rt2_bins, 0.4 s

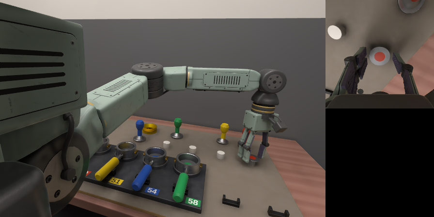R 675 -373 47, 0 0 -100, 51 -86 0, 58. Base. Camera 78 -225 336, 92 27 -27, 30 -95 6

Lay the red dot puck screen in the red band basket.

0 128 128 128 128 128 128 161 128 128 128
